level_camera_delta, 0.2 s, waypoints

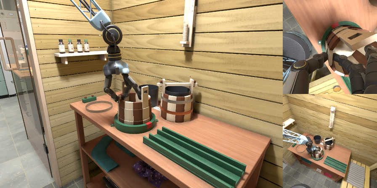R -104 261 758, 7 100 2, 97 -7 24, 5, tips 0 -16 175, 30 100 174, 0 13 177, -30 95 176. Camera 1191, 0 31 95, 100 0 0

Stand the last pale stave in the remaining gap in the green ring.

R500506500500500500495t500513494i500500500m500481491r500500500
